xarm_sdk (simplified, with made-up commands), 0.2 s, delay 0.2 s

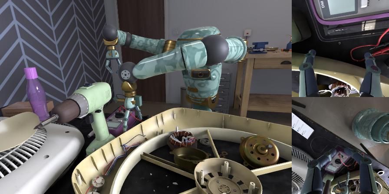R 399 -215 197, -1 0 -100, -94 33 1, 14, tips 0 -12 96, 0 12 97. L 497 60 61, 0 0 -100, -92 -38 0, 83, tips 0 49 97, 0 -48 97. Camera 787 506 323, -59 -75 -31, -77 63 -5
right.set_servo_cartesian([399.2, -214.9, 196.8, 179.7, 0.1, -109.5])
right.set_gripper_position(139)
right.move_thumb(0.0, -12.5, 96.3)
right.move_index(0.0, 12.0, 96.7)
left.set_servo_cartesian([497.0, 59.9, 61.4, 180.0, 0.3, -67.6])
left.set_gripper_position(850)
left.move_thumb(0.0, 49.2, 96.7)
left.move_index(0.0, -48.4, 97.1)

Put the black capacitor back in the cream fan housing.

right.set_servo_cartesian([399.2, -215.0, 196.8, 179.6, 0.2, -109.5])
right.set_gripper_position(142)
right.move_thumb(0.0, -12.2, 96.3)
right.move_index(0.0, 11.6, 96.7)
left.set_servo_cartesian([477.4, 37.5, 80.1, 184.2, -2.7, -52.4])
left.set_gripper_position(553)
left.move_thumb(0.0, 33.1, 96.1)
left.move_index(0.0, -29.5, 96.6)
